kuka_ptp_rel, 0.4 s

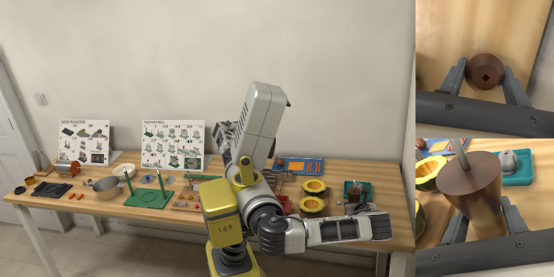R joints 85 9 -125 74 -127 -14 -142, 513 136 70, 23 87 -43, 97 -26 0, 47. L joints 93 90 -122 51 -86 72 -72, 203 749 46, -21 14 -97, 55 83 0, 52. Torso joints 406. Base. Camera -162 -960 1080, 9 89 -45, 97 -18 -16

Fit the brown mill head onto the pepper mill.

R: PTP_REL {A1 0.03, A2 -0.15, A3 -0.13, A4 -0.19, A5 0.01, A6 -0.10, A7 0.15}
R: GRIP(37.2)
L: PTP_REL {A1 4.95, A2 5.22, A3 12.36, A4 19.10, A5 -11.17, A6 17.06, A7 21.37}
L: GRIP(41.7)
